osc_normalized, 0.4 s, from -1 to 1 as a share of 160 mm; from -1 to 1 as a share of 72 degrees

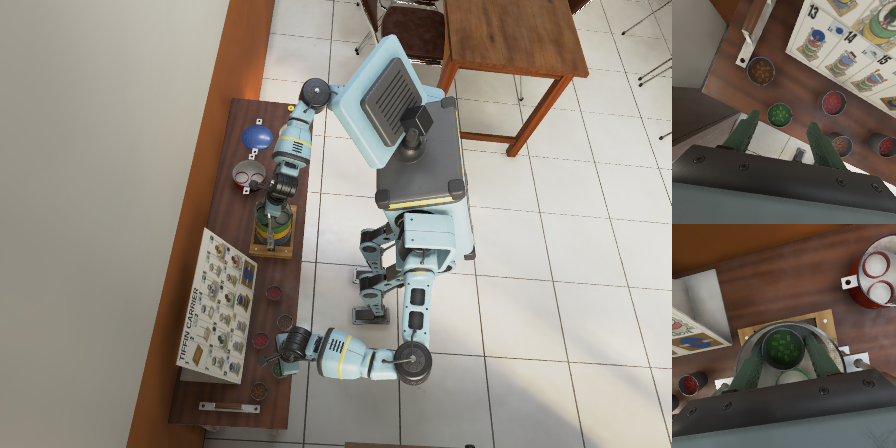R 529 41 139, 34 -1 -94, 0 -100 1, 57. L 428 550 125, 25 7 -97, 26 -97 0, 67. Base. Camera 383 841 1586, -7 -47 -88, -99 -4 10

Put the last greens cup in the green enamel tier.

[-0.115, -0.006, 0.263, 0.000, 0.004, -0.031, -0.04, 0.001, 0.001, -0.261, 0.000, 0.000, 0.000, -0.21, 0.000, 0.000, 0.000]
